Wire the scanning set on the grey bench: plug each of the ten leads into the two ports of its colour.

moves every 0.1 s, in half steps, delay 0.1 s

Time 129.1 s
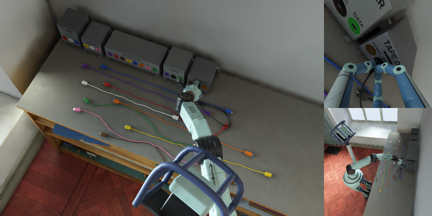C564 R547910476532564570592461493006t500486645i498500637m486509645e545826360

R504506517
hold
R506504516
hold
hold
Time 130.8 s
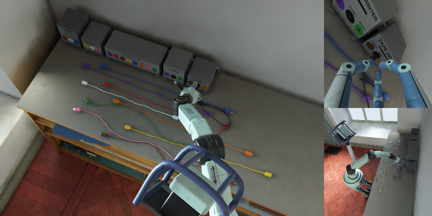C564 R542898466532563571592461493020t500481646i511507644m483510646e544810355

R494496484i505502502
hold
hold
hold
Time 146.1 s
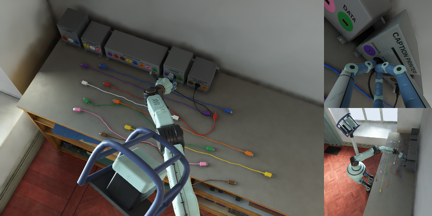C564 R514910489541554573589458480004t500487646i499501638m487511647e508829374

hold
R510504518
R508504516t500521488i486491489m528481479
R504502507t500507497i495497497m511493495
R500500500t500499500i501500500m499500500
R500500497t500497500i503502500m498501500
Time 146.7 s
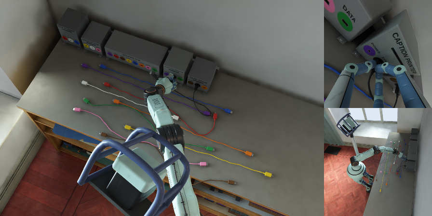C564 R514910489541554573589459480005t500487646i499501638m487511647e508829374

Rt500495499i505503500m496502499
R500492497t500494500i511506505m496500499
R496484493i513507506m496499499
R492470484t500498501i512506507m498498500
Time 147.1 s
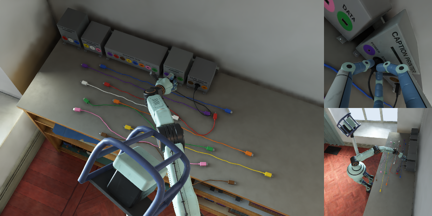C564 R514909489542554573589459480015t500481646i504504639m483513647e508827374

R488460473i508504504
R484454462i505502502
R482456456i503501501
R484468459i502501501
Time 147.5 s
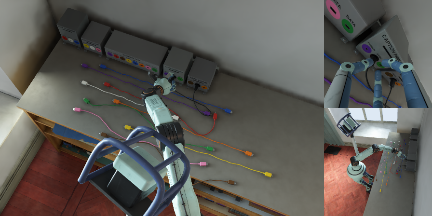C564 R511902483541553574589459480025t500479647i516510646m481511647e507817371

R489484470
R493494485
hold
hold
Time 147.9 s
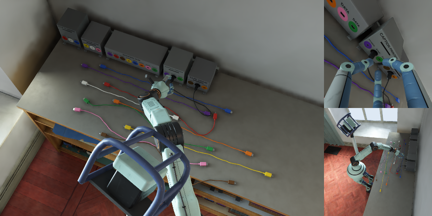C564 R509897477541553574589459480026t500479647i518510646m481511647e506809367

hold
hold
B500502500
B500504500
B500507500
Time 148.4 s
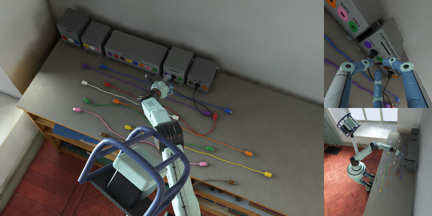C564 R508897477542553574589459480027t500479647i518510646m481511647e506809367

B500509500
B500511500
B500514500
B500516500
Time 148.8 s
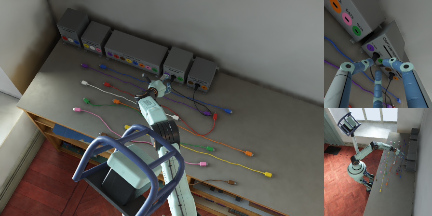C564 R505897478542553574589459480027t500479647i518510646m481511647e503809369

B501518500
B501520500
B500522500
B500524500
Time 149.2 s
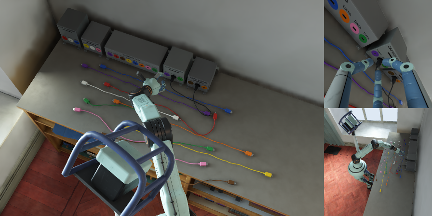C564 R497897482542553574589459480027t500479647i518510646m481511647e496809372

B500525500
B501527500
B501529500
B501531500
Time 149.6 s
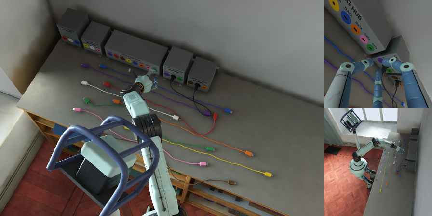C564 R487897486542553574589459480027t500479647i518510646m481511647e486809376

R497502500 B500532500
B500534501
B500535501
B501536500
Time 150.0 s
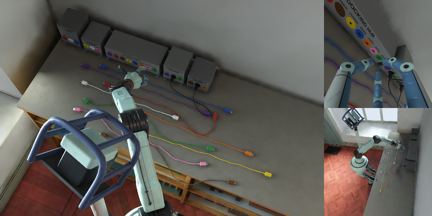C564 R473897491541553574589459480027t500479647i518510646m481511647e472809381

B501537500
B501537500
B500539500
B500540500
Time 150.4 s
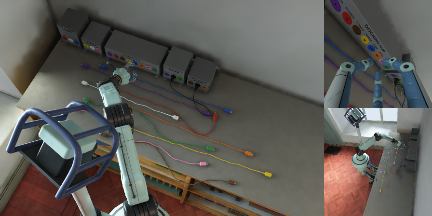C564 R458897497541553574589459480027t500479647i518510646m481511647e458809387

B500541500
B501540500
B501541500
B501541500
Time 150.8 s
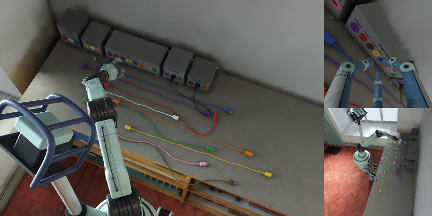C564 R442897503541553574589459480027t500479647i518510646m481511647e442809393

B501541500
B501541500
B500541500
B500540500
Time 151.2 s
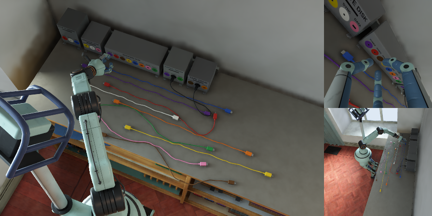C564 R425897510541553574589459480027t500479647i518510646m481511647e425809400

B500539501
B501539501
B501537500
B501536500
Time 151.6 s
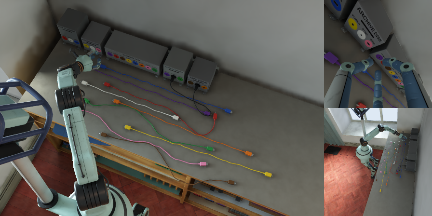C564 R409897516541553574589458480027t500479647i518510646m481511647e409809406

B500536500
B500535500
B501534500
B501533500
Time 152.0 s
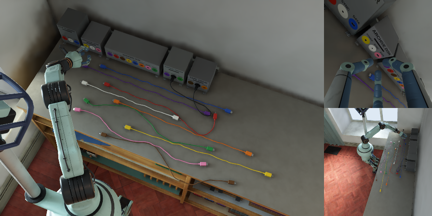C564 R395897522541553574589458480027t500479647i518510646m481511647e395809412

B501531500
B500529500
B500527500
B500525500
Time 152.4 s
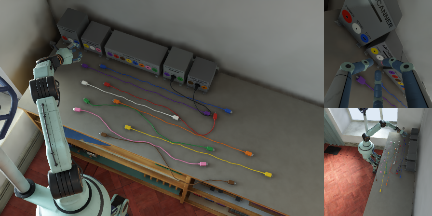C564 R383897527541553574589458480027t500479647i518510646m481511647e382809417

B500523500
B501521500
B501520500
B500518500
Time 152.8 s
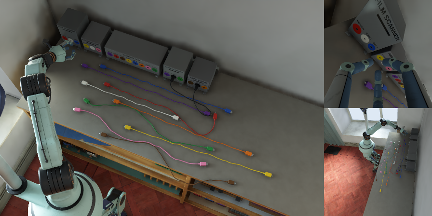C564 R374897530541553574589459480027t500479647i518510646m481511647e373809421

B500515500
B500513500
B500511500
B500509500
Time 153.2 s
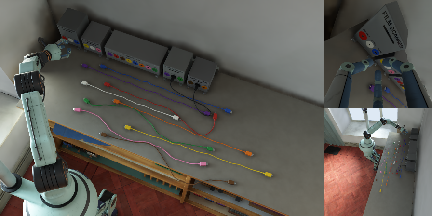C564 R368897533541553574589459480027t500479647i518510646m481511647e366809423

B500506500
B500504500
hold
hold
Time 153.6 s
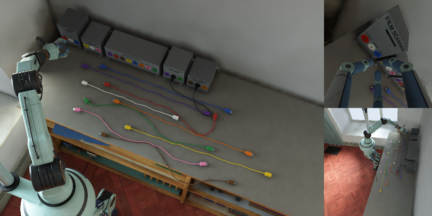C564 R365897534541553574589459480027t500479647i518510646m481511647e363809424

hold
R512500495t500497500i503502500m497501500
R525500490500498500500
R544502484499488498500m498501500
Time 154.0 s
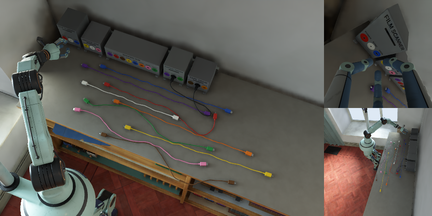C564 R367897533541553574589459480029t500477647i519511646m480511647e364808424

R558502479497478500500t500499500
R562502475497470500500
R561502476496466498500
R555502478496466498500
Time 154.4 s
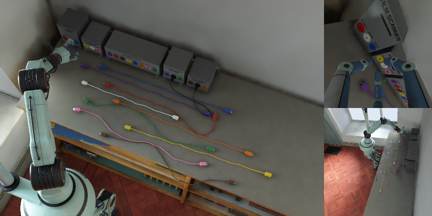C564 R378897529528554579591458497033t500476647i521512646m479512647e373800422

R549502481494466499500
R546502483496468498500
R546502483496470498500
R541502484496472498500
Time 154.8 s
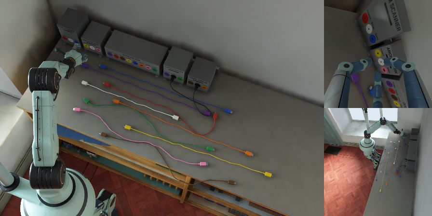C564 R388898525509556582588457520033t500476647i521512646m479512647e386795420

R540502485496472498500
R538502487496472498500
R538500487497472500500
R543500486497470500500
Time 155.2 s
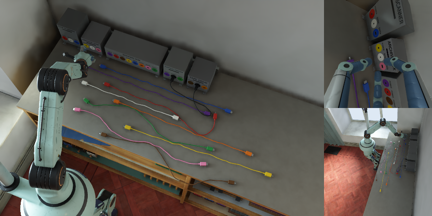C564 R397898521493559581582457539033t500476647i521512646m479512647e396793418

R543500486497470497500
R546502483497468497500
R547504482496466498500
R552502481494464499500
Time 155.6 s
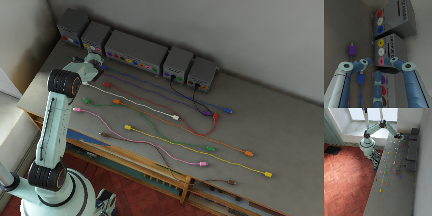C564 R406898518475560576570457557033t500476647i521512646m479512647e406794416

R554502481494462499500
R556504480496462498500
R554504481496462498500
R554504481495460497500
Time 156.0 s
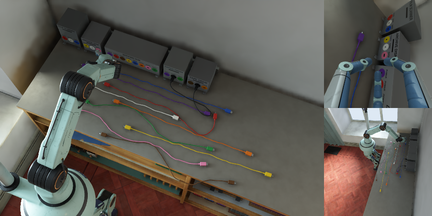C564 R417899513456563564552459575033t500476647i521512646m479512647e417798416

R553508480495462497500
R552516481496462498500
R547524485496462498500
R529540494496466498500
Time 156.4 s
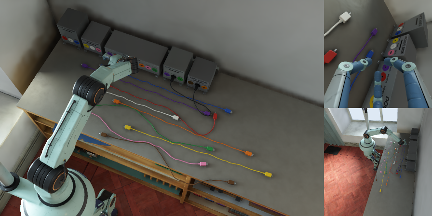C564 R428901509441566547527461588033t500476647i521512646m479512647e427809417

R507550502497474500500
R497544505497486500500
R492526506500496500500
R493510504
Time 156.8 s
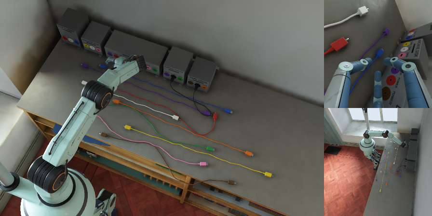C564 R430910509435567536512463592033t500476647i521512646m479512647e432826420

hold
R500500500500500500500
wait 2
R485502510
R467504519501500502500
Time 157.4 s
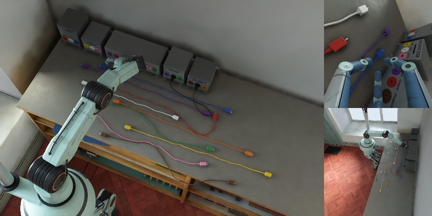C564 R429911509435567536512463592033t500476647i521512646m479512647e432827421

R458506524
R459508523501500502500
R465516521
R476524515501500502500
